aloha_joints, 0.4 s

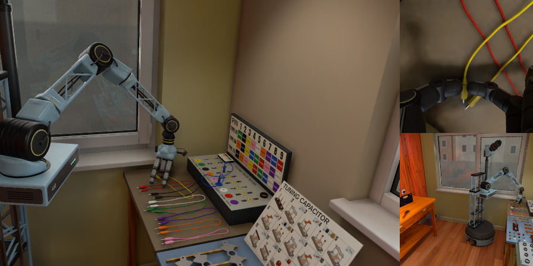R joints -75 61 -40 95 44 48 121, 523 498 772, -3 -11 -99, -26 -96 11, 5, tips 0 -18 158, 30 110 169, 0 10 159, -30 116 164. Torso joints 501. Base. Camera 609 -1118 1631, 4 93 -35, 100 -2 8
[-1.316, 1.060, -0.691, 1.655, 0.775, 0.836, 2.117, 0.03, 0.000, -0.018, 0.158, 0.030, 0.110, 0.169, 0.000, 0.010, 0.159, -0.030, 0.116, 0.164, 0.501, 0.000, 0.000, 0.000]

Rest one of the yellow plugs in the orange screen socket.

[-1.335, 1.028, -0.723, 1.665, 0.763, 0.869, 2.119, 0.00, 0.000, -0.006, 0.152, 0.030, 0.109, 0.170, 0.000, -0.005, 0.151, -0.030, 0.103, 0.172, 0.501, 0.000, 0.000, 0.000]
